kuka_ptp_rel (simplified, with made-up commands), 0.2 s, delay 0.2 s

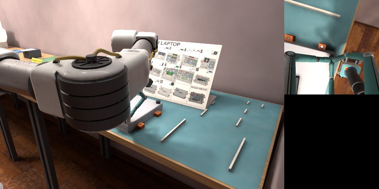R joints 79 90 -69 116 -89 93 44, 394 -406 29, 0 0 -100, -95 31 0, 4, tips 0 -9 166, 8 4 165, -7 4 165. Torso joints 264. Base. Camera -113 -816 418, 76 52 -39, 56 -83 -1

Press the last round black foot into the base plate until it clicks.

PTP_REL {A1 -0.58, A2 0.04, A3 -0.41, A4 0.05, A5 -0.42, A6 -0.90, A7 0.00}
GRIP(8.6)
